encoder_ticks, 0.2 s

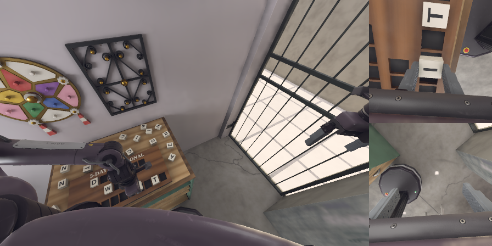R joints -5 132 3 110 -69 37 121, 402 -417 380, 0 0 -100, 0 -100 0, 110. L joints 83 73 -126 134 -57 -30 -92, 243 259 76, 0 0 -100, -81 -59 0, 39. Torso joints 799. Base. Camera 129 12 726, 64 10 -76, 16 -99 0
1991,3550,2078,3305,1262,2472,3419,110,2987,2878,614,3567,1395,1706,1005,39,799,0,0,2048

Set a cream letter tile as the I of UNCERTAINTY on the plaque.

1993,3549,2077,3307,1261,2472,3420,110,2987,2880,614,3567,1398,1706,996,29,799,0,0,2048
